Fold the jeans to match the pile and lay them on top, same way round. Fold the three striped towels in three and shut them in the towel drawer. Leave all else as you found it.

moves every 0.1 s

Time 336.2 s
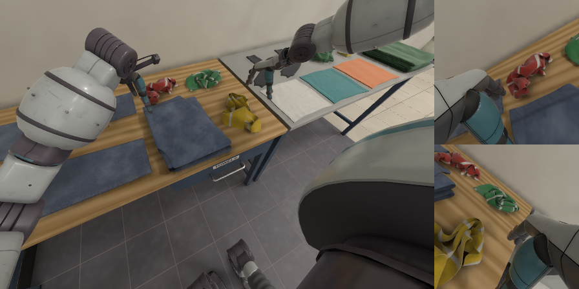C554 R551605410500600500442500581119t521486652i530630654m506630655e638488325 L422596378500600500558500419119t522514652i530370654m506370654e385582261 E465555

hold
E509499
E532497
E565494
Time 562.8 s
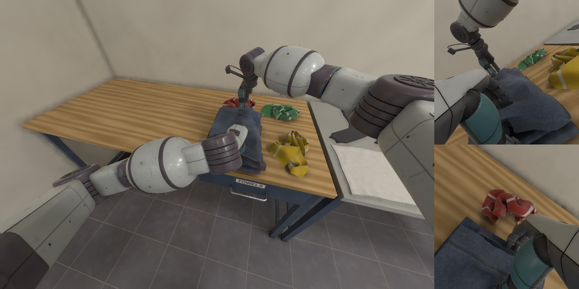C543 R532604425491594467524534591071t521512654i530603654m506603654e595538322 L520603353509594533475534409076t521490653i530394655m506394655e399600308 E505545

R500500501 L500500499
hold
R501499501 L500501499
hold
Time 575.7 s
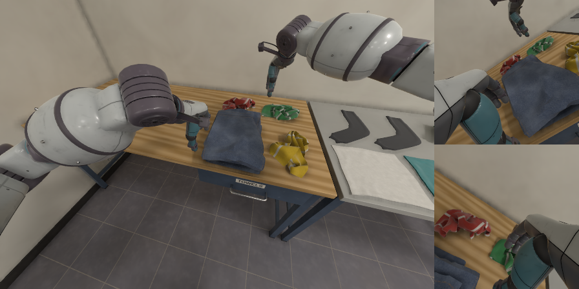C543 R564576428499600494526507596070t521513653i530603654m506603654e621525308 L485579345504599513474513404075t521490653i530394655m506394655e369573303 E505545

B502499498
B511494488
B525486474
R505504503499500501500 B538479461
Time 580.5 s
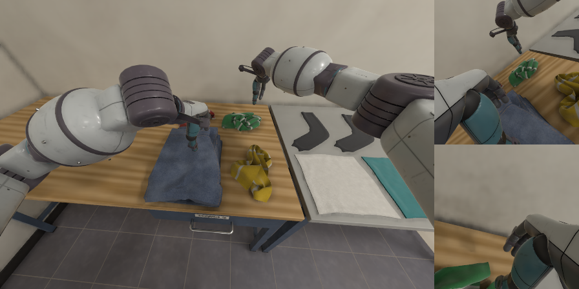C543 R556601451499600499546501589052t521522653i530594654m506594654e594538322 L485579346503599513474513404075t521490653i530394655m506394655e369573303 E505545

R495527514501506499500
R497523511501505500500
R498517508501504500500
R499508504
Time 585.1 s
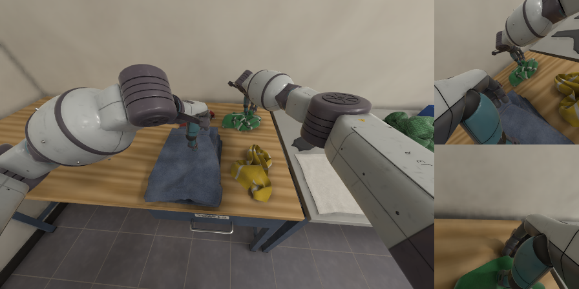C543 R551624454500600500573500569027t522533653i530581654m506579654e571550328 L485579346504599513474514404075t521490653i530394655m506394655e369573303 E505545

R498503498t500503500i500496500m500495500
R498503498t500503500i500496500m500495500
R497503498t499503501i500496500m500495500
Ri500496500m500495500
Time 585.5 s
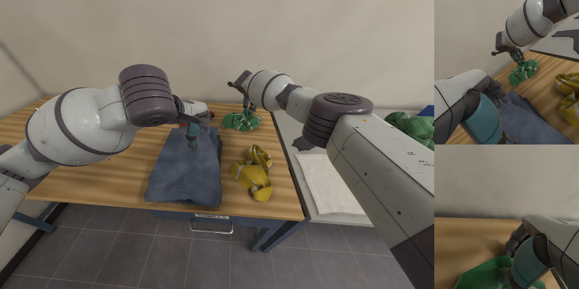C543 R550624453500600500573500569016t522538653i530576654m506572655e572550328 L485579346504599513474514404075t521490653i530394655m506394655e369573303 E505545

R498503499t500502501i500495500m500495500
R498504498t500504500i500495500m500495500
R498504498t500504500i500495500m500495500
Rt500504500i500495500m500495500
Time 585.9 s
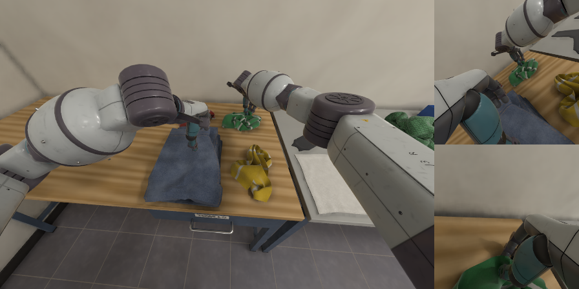C543 R549624453500600500573500569007t522542653i529571655m506567655e573550327 L485579346504599513474514404075t521490653i530394655m506394655e370573303 E505545

R499503500t500504500i500495500m500494499
Rt500504500i500495500
R500504500t500505500i500494500m500496499
Rt500505500i500494500
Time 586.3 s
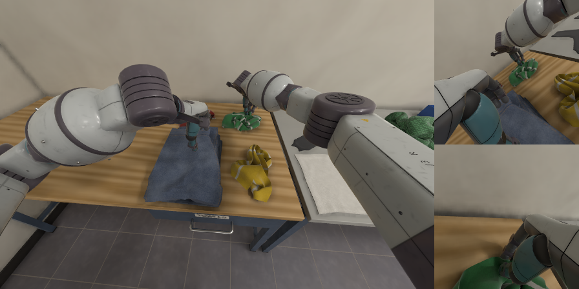C543 R549624453500600500572500569000t522545654i530566655m506563655e573550327 L485579346504599513474514404075t521490653i530394655m506394655e370573303 E505545

Rt500505499i500496499
R501504501t501517494i500488495m500493497
Rt503527489i499481492m501490495
Rt503531487i498478490m501489494
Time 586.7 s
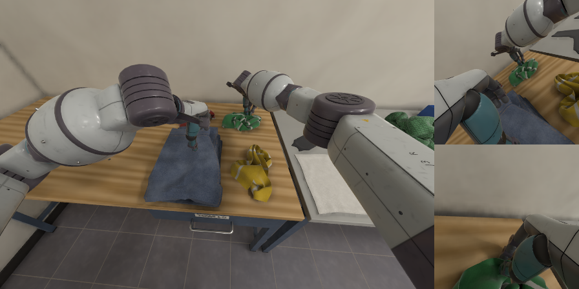C543 R549624453500600500572500569000t522547653i531565655m506560654e573550327 L485579346504599513474514404075t521490653i530394655m506394655e370573303 E505545

R501503500500500499500i498478490
hold
hold
hold
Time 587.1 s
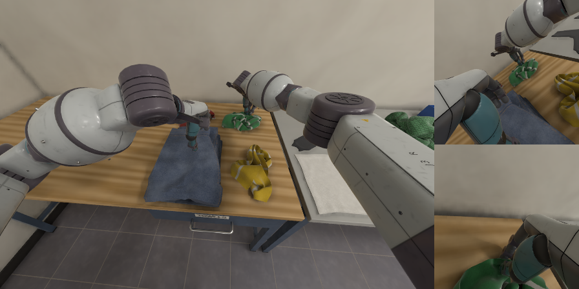C543 R549624452500600500572500569000t521548653i530565655m506559654e572550327 L485579346504599513474514404075t521490653i530394655m506394655e370573303 E505545

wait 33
R501502501
R500496500500498500500
R500488498500497500500
R500476497500495500500
R498467495500493500500
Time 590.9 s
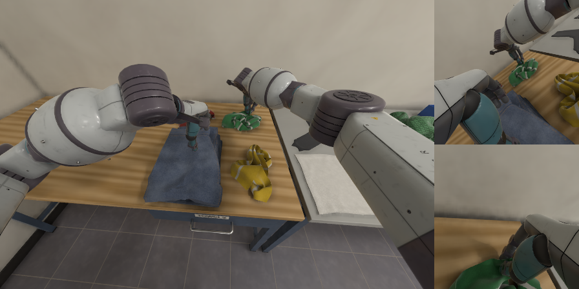C543 R549620452500600500570500571000t521548653i530565655m506559653e577548327 L485579345504599513474513404075t521490653i530394655m506394655e369573303 E505545

R497464494501492500500
R497465493502491500500e527480494
R498466492503491501500e530480492
R498465491505490502500e535482488
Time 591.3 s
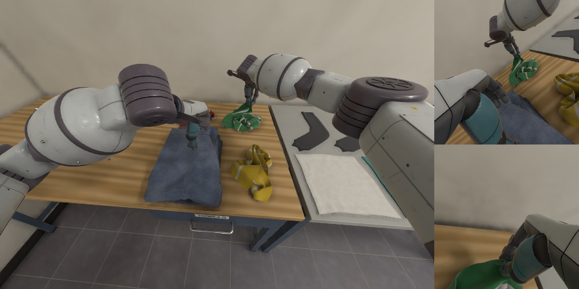C543 R547604449501600503560497580000t521548653i530565655m506559653e588539324 L485579345504599513474513404075t521490653i530394655m506394655e369573303 E505545

R498466490506490503500e535485487
R498466489506490503500
R497467488506490503500
R496466489506490503500
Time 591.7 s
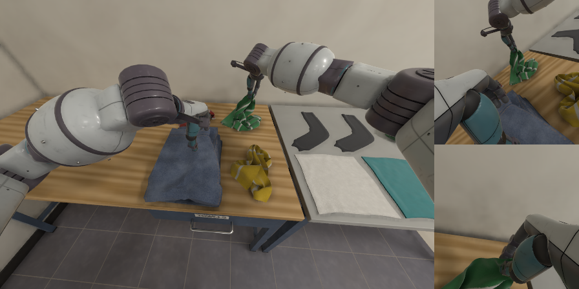C543 R546591445497599511549492587000t520548653i530565655m506559653e602534319 L485579346504599513474513404075t521490653i530394655m506394655e369573303 E505545

R497466489506490502500e527487485
R498467489506489502500e527488484
R499466489506490504500e527491483
R500467489506491506500e525495485
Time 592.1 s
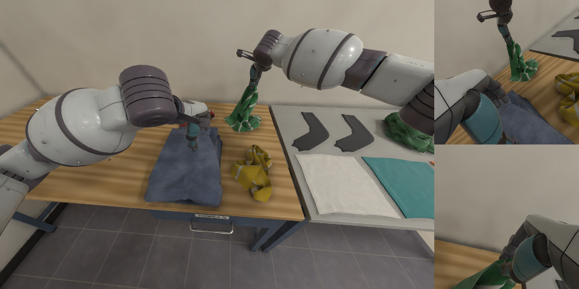C543 R545575440490597521534483592000t520548653i530565655m506559654e613530313 L485579346504599513474513404075t521490653i530394655m506394655e369574303 E505545

R501466490506491508500e525496484
R502468491506491510500e524499484
R502465492506491511500e523498483
R502467491505491511500e521500484
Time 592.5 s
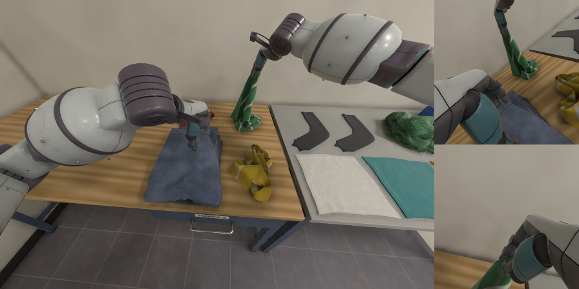C543 R544560437475593528525478594000t520548653i530565655m506559654e623528306 L485579345504599513474514404075t521490653i530394655m506394655e369573303 E505545

R502468490506491511500e521502483
R502468491506492511500e519501484
R502467491506492511500
R502469491505491511500
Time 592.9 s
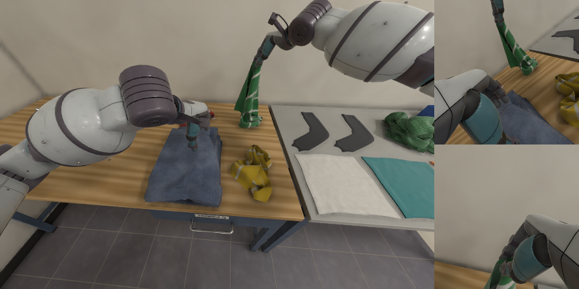C543 R544548433461587531518474595000t520548653i530565655m506559654e631529300 L485579346504599513474513404075t521490653i530394655m506394655e369574303 E505545

R502468491506491511500
R502469491506491511500
R502469490506492510500
R502468489505492510500e510501490
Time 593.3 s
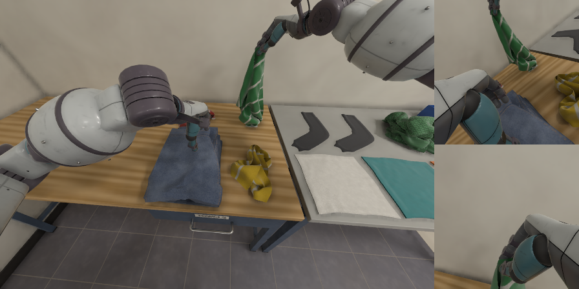C543 R544532429443576532509467594000t520548653i530565655m506559654e637531295 L485579346504599513474513404075t521490653i530394655m506394655e369573303 E505545

R501469487505494510500e510500490
R500469486504495510500e510501489
R500469485504496509500
R500469485504496509500
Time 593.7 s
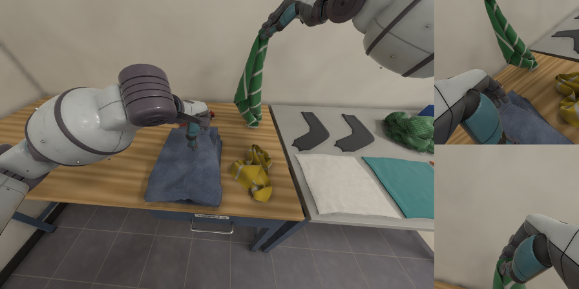C543 R544518423431565532507462592000t520548653i530565655m506559654e641530290 L485579346504599513474514404075t521490653i530394655m506394655e369573303 E505545

R500471484503496509500
R501472484503496509500
R500477486503497507500
R499483490503497505500e504501495
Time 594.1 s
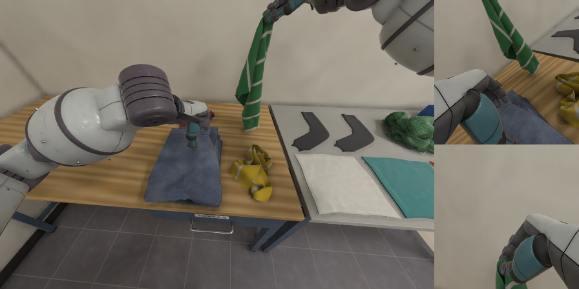C543 R544507417423556531507459591000t520548653i530565655m506559654e644532287 L485579345504599513474513404075t521490653i530394655m506394655e369573303 E505545

R499491495501498503500e503499496
hold
hold
hold
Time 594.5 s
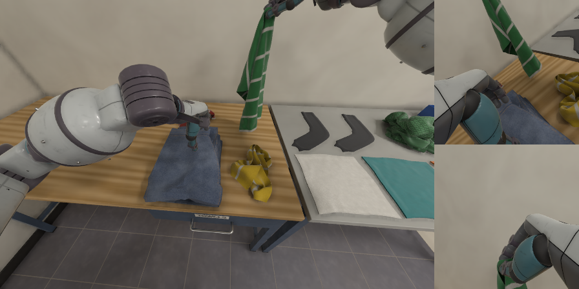C543 R544504415421552530507458590000t520548653i530565655m506559654e644531286 L485579345504599513474513404075t521490653i530394655m506394655e369573303 E505545

hold
hold
hold
hold
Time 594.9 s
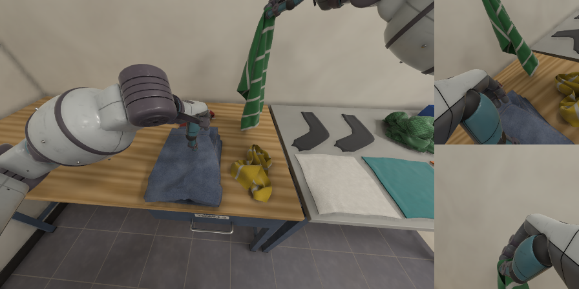C543 R543504415420552530507458590000t520548653i530565655m506559654e644531286 L485579345504599513474513404075t521490653i530394655m506394655e369573303 E505545

hold
hold
hold
hold
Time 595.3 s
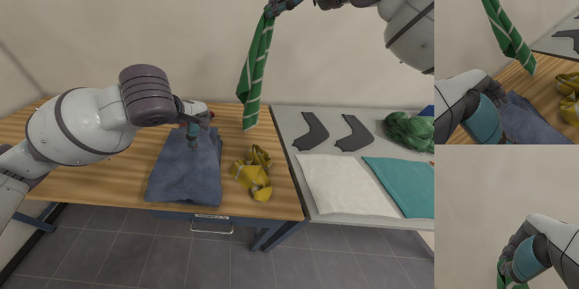C543 R543504415420552530507458590000t520548653i530565655m506559654e644531286 L485579345504599513474513404075t521490653i530394655m506394655e369573303 E505545

hold
hold
hold
hold
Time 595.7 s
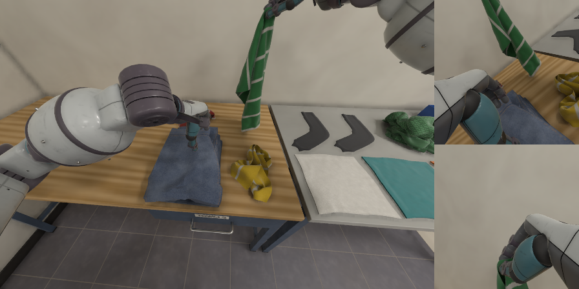C543 R543504415420552530507458590000t520548653i530565655m506559654e644531286 L485579345504599513474513404075t521490653i530394655m506394655e369573303 E505545

hold
hold
hold
hold
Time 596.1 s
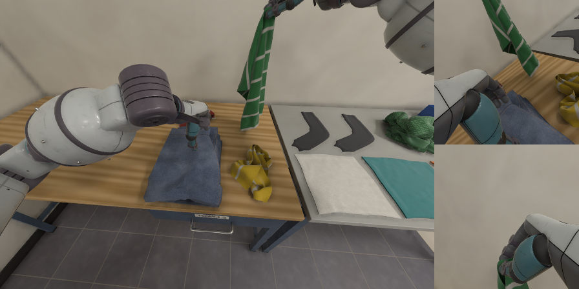C543 R543504415420552530507458590000t520548653i530565655m506559654e644531286 L485579345504599513474513404075t521490653i530394655m506394655e369573303 E505545

hold
hold
R500493496501500501500
R500486491501499502500
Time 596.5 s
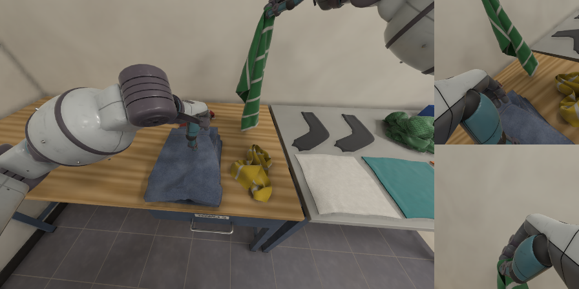C543 R543503414420552531507458590000t520548653i530565655m506559654e644531286 L485579345504599513474513404075t521490653i530394655m506394655e369573303 E505545

R500479484502499503500
R500475480502498503500
R500473478502498503500
R499473477502498504500e507492490
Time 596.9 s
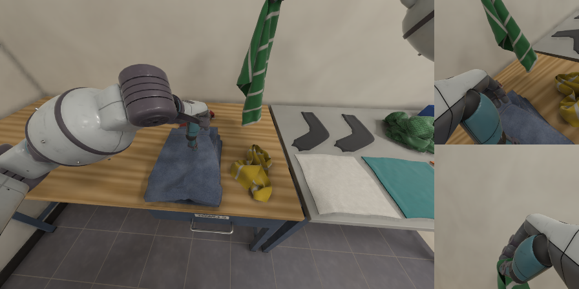C543 R543494408418548530507456589000t520548653i530565655m506559654e647530283 L485579346504599513474513404075t521490653i530394655m506394655e369573303 E505545

R498474477502498504500
R497476476502498504500
R497478475502498503500
R497477474502498503500
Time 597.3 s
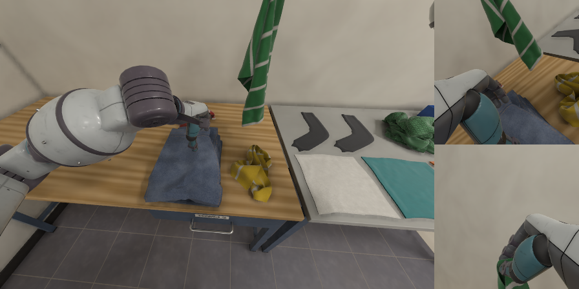C543 R542483397414542530507453588000t520548653i530565655m506559654e650528278 L485579346504599513474513404075t521490653i530394655m506394655e369574303 E505545

R496477474502498503500
R495479473501498502500e506492490
R493480472501498502500e507492488
R493481472502498502500e506493490
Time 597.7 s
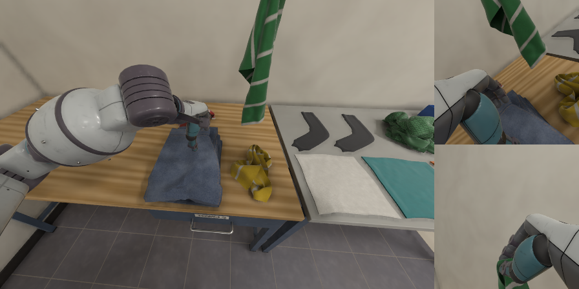C543 R541474387412539529507452587000t520548653i530565655m506559654e653525274 L485579346504599513474513404075t521490653i530394655m506394655e369573303 E505545

R495485477
R496490483501499501500
R497495491
R499499498
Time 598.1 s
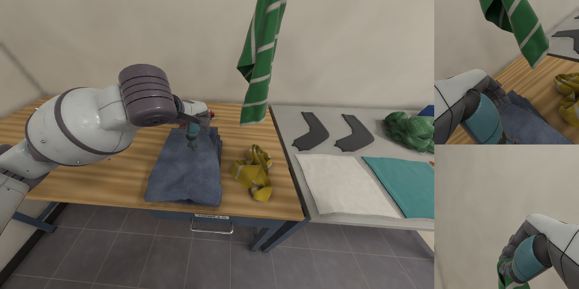C543 R538468377411537528507450586000t520548653i530565655m506559654e654523271 L485579346504599513474514404075t521490653i530394655m506394655e369573303 E505545

hold
hold
hold
hold
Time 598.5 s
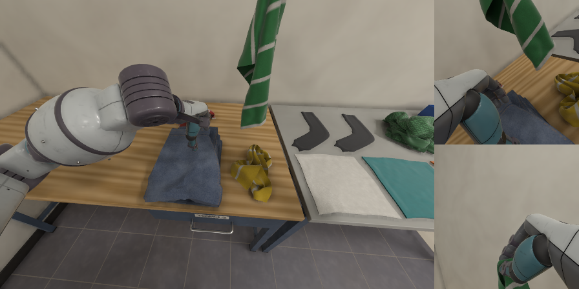C543 R538468377411537528507450586000t520548653i530565655m506559654e654523271 L485579345504599513474513404075t521490653i530394655m506394655e369573303 E505545

B499502500
B498504500
B498507500
B497509500
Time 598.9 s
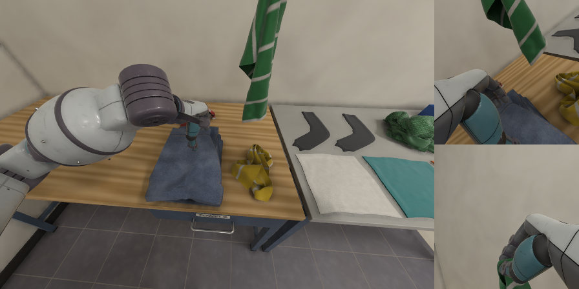C543 R538468378411536528507450586000t520548653i530565655m506559654e653523271 L485579345504599513474513404075t521490653i530394655m506394655e369573303 E505545

B496512500
B495514500
B494516499
B493519499
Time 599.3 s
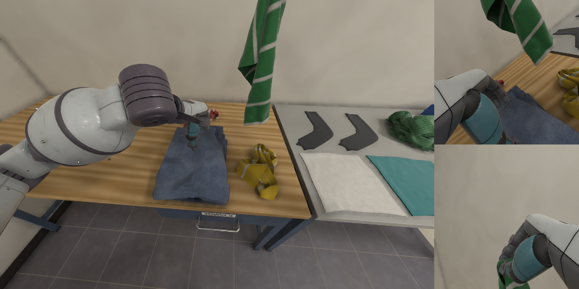C543 R538468378411536528507450586000t520548653i530565655m506559654e653523271 L485579345504599513474513404075t521490653i530394655m506394655e368573302 E505545

B493521500
B492523500
B491525499
B491527499
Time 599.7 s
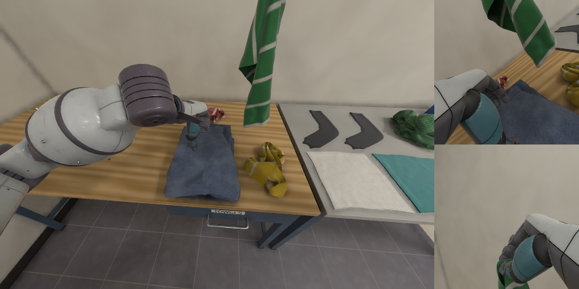C543 R538468378411536528507450586000t520548653i530565655m506559654e654523271 L485579345504599513474513404075t521490653i530394655m506394655e369573303 E505545

B490529500
B489530500
B489532499
B489534499
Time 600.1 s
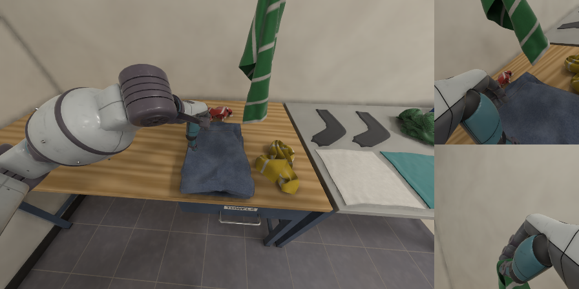C543 R538468377411536528507450586000t520548653i530565655m506559654e654523271 L485579345504599513474513404075t521490653i530394655m506394655e369573303 E505545

B488535499
B487536499
B487538499
B486539500
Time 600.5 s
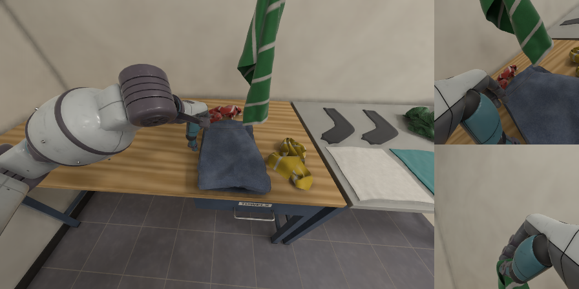C543 R538468378411536528507450586000t520548653i530565655m506559654e652523270 L485579345504599513474513404075t521490653i530394655m506394655e367573302 E505545

B486539500
B486540499
B486541499
B486541499
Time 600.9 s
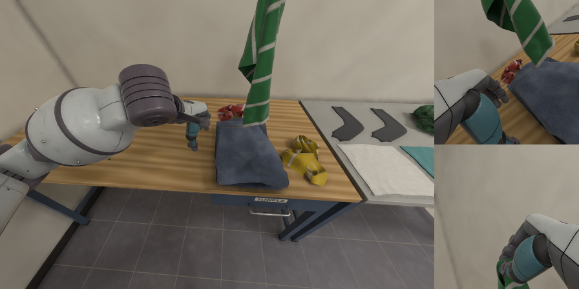C543 R538468377411536528507450586000t520548653i530565655m506559654e652523270 L485579345504599513474513404075t521490653i530394655m506394655e367573302 E505545

B485541499
B485541499
B486541499
B486541499
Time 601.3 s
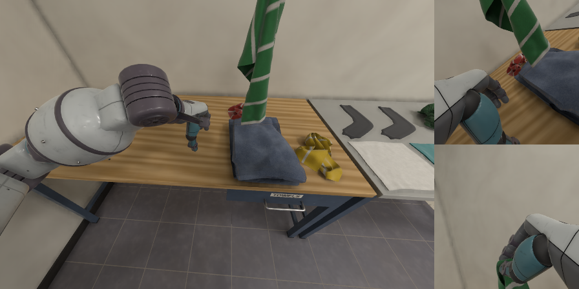C543 R538468377411536528507450586000t520548653i530565655m506559654e654523271 L485579346504599513474514404075t521490653i530394655m506394655e369573303 E505545

B486541499
B486541500
B486540500
B486539499
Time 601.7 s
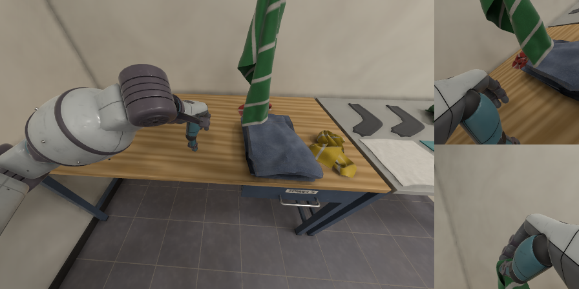C543 R538468377411537528507450586000t520548653i530565655m506559654e654523271 L485579345504599513474513404075t521490653i530394655m506394655e370573303 E505545

B487538499
B487536499
B487535499
B488534499
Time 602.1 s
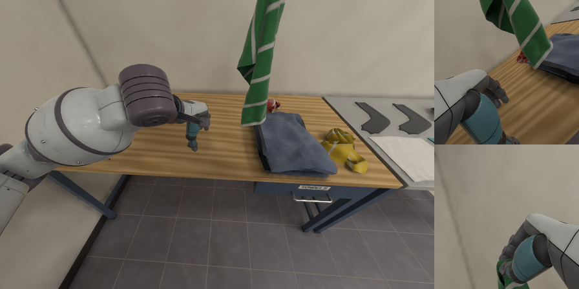C543 R538468378411537528507450586000t520548653i530565655m506559654e654523271 L485579345504599513474513404075t521490653i530394655m506394655e370573303 E505545

B489533500
B489531500
B490530500
B490528499
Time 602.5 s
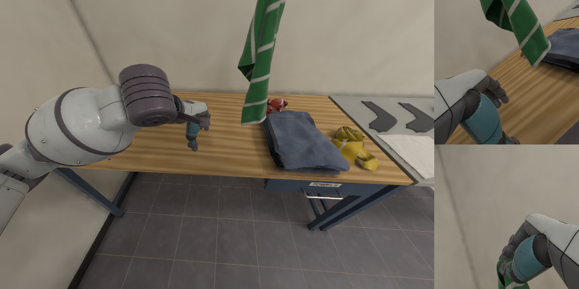C543 R538468378411537528507450586000t520548653i530565655m506559654e654523271 L485579345504599513474514404075t521490653i530394655m506394655e370573303 E505545

B491526499
B492523499
B493521500
B493519500
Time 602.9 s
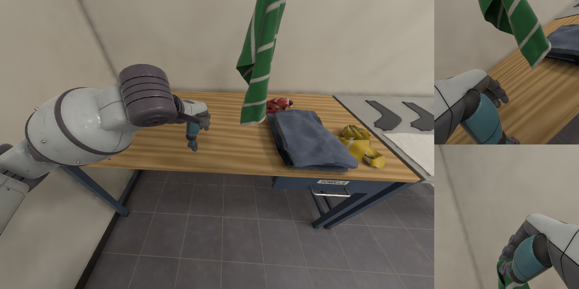C543 R538468377411537528507450586000t520548653i530565655m506559654e654523271 L485579346504599513474514404075t521490653i530394655m506394655e370573303 E505545

B494517500
B495515499
B495513500
B496510500
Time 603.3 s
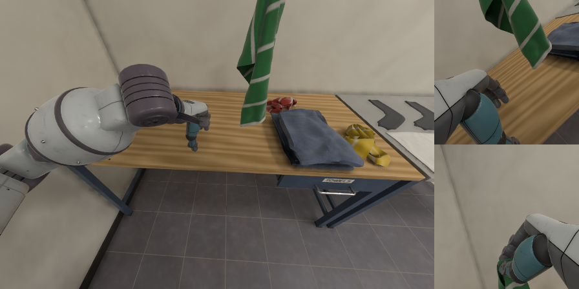C543 R538468377411537528507450586000t520548653i530565655m506559654e654523271 L485579345504599513474514404075t521490653i530394655m506394655e369573303 E505545

B497508500
B498505500
hold
hold
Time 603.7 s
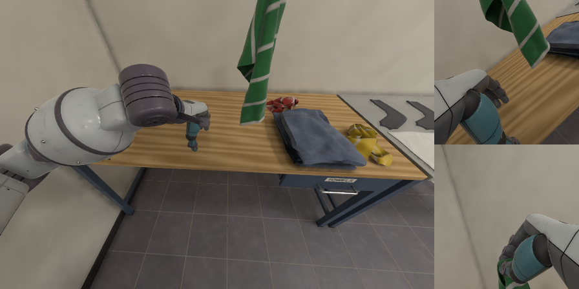C543 R538468377411537528507450586000t520548653i530565655m506559654e655523271 L485579345504599513474514404075t521490653i530394655m506394655e370573303 E505545

hold
hold
hold
hold
